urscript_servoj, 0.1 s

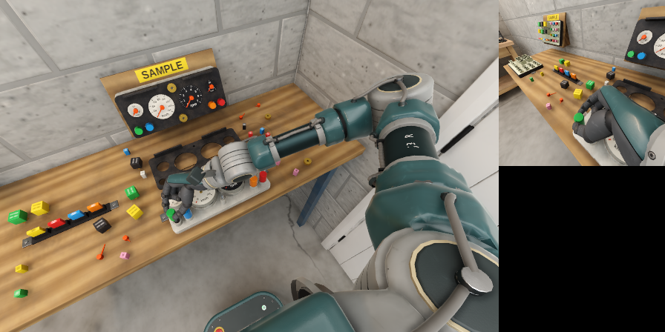R joints 77 50 -108 122 49 -19 77, 398 46 86, -32 59 -75, 88 48 0, 8, tips 16 31 124, 16 62 126, 6 45 63, -10 43 56, -22 42 51. Torso joints 738. Base. Camera 118 -34 599, 52 -24 -82, -43 -90 0
servoj([1.3501, 0.8743, -1.8887, 2.1307, 0.8580, -0.3340, 1.3524])
rq_move(233)
set_thumb([0.016, 0.031, 0.124])
set_index([0.016, 0.062, 0.126])
set_middle([0.006, 0.045, 0.063])
set_ring([-0.010, 0.043, 0.056])
set_little([-0.022, 0.042, 0.051])
set_torso([0.738])
set_base([0.000, 0.000, 0.0000])

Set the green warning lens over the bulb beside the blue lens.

servoj([1.3140, 0.8701, -1.8812, 2.1133, 0.8313, -0.3250, 1.3505])
rq_move(255)
set_thumb([0.017, 0.042, 0.121])
set_index([0.017, 0.052, 0.122])
set_ring([-0.010, 0.044, 0.056])
set_base([0.000, 0.000, 0.0001])
